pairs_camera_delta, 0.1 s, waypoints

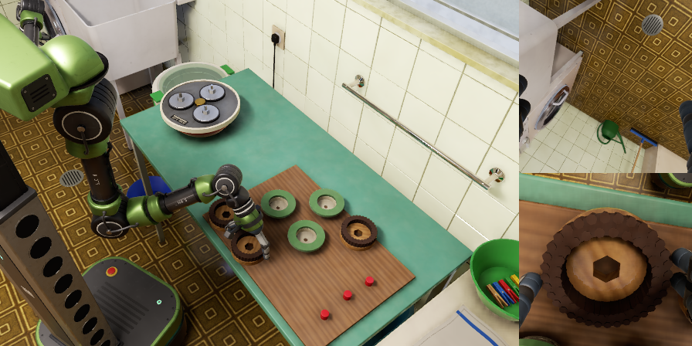R -30 206 1331, 0 68 73, -77 -47 44, 113, tips 0 -66 146, 12 64 147, -12 65 147. L -904 -497 1866, -11 26 96, -55 79 -28, 126, tips 0 75 145, 12 -74 147, -12 -74 147. Base. Camera 1981, 0 -68 -73

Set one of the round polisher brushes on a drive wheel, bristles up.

R: position x=+0 y=+11 z=+12 rotation rx=-0.1 ry=-0.3 rz=+0.0 grip=-9 thumb thumb_x=+0 thumb_y=+5 thumb_z=+0 index index_x=+0 index_y=-6 index_z=+0 middle middle_x=+0 middle_y=-5 middle_z=+0 | L: position x=+0 y=+0 z=+0 rotation rx=+0.1 ry=+0.0 rz=+0.0 | base forward=-1 left=+0 turn_left=+0.0
